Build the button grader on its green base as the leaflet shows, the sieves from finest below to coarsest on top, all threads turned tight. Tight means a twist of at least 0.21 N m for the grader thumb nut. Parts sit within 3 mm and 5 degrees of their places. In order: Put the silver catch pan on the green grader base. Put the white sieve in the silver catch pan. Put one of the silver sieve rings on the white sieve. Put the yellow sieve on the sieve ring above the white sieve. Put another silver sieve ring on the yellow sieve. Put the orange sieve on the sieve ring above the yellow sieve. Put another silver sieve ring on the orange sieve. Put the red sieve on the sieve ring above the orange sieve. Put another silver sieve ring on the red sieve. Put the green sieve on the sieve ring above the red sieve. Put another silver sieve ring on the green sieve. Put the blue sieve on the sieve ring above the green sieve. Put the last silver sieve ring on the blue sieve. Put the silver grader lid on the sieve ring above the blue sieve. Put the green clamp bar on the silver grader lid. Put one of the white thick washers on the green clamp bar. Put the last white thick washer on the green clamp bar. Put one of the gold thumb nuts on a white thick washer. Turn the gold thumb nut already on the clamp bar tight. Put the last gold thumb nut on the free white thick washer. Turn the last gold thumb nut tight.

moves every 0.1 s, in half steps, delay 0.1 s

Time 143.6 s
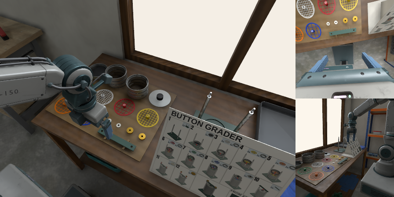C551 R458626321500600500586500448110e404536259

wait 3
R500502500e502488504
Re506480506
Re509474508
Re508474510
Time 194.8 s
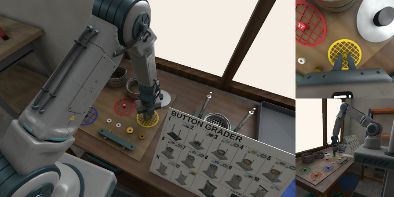C551 R501684369500600500595500530017e487544340

R500456500
R500430500
R502404501
R506390499
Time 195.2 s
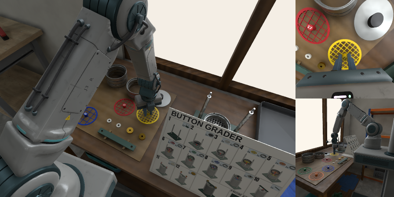C551 R502674369500600500595500530017e485538336

R517386496
R530390493
R551398489
R568410486
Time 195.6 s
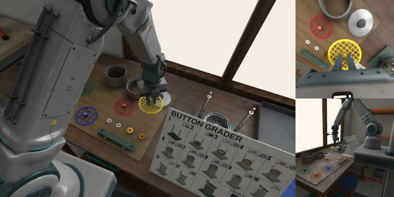C551 R506651368500600500595500530017e481524323

R583420483
R590428480
R594432478
R596436477
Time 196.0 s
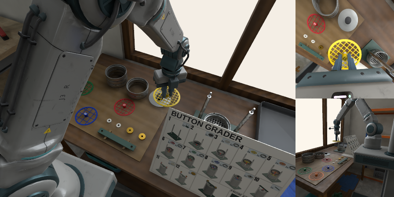C551 R523635365500600500595500530017e482518313

R600440480
R600444480
R603448479
R604452477
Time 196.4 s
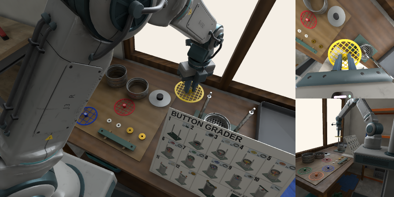C551 R543623361500600500595500530017e488519308

R606458477
R609464476
R609478476
R609494476
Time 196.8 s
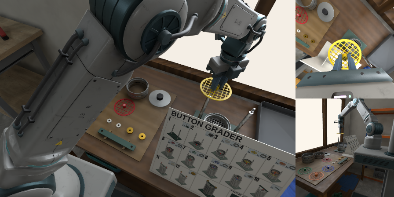C551 R565614356500600500595500530017e497526306

R587530481
R554574489
R521606497
R506616499
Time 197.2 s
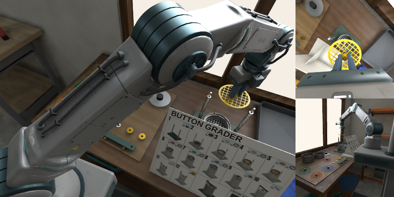C551 R580623353499600500595501530017e508538308

R501618498
R500618500
R499614502
R499604502
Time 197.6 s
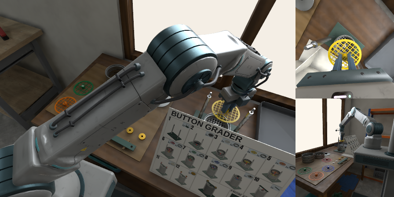C551 R580647353499600500595501530017e514548310

R498584499
R500558500
R500530500
hold
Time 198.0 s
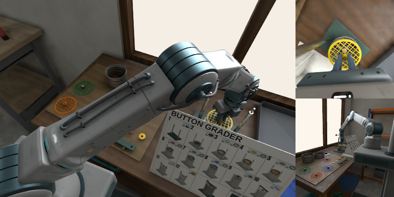C551 R580663353500600500595500530017e518557312

hold
hold
hold
R498512499
R497524498
